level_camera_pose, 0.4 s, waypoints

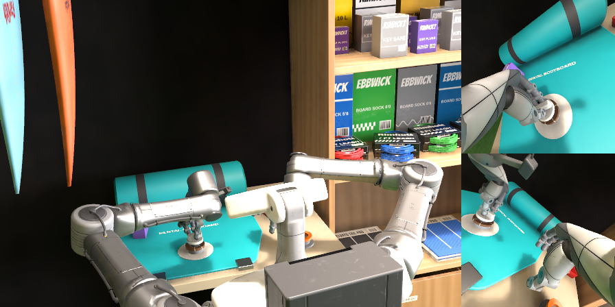R 50 771 1475, -15 95 27, -45 -31 84, 72, tips 11 7 134, 25 95 135, 6 95 135, -11 96 131. L -170 802 1475, 0 100 0, 57 0 -82, 9, tips 16 -36 134, 26 -61 136, 7 -63 135, -11 -45 61. Base. Camera 863, -2 34 94, 100 7 0
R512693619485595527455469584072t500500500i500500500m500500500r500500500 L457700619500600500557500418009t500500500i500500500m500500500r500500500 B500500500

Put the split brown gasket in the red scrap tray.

R512693619485595527456469584072i500499500m500499500 L454695618499600500557500418000t501484495i498511496m499508496r500499499
